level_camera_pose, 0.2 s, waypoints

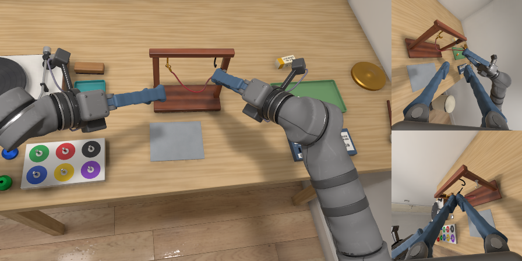R 109 537 421, -56 44 70, 69 72 10, 0. L -44 509 341, 78 39 49, 58 -74 -33, 40. Camera 750, 9 88 46, 100 -10 0
R527634355444544570569572510000 L489627335578539549558426467040

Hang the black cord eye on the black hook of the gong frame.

R528634355437532571557581514003
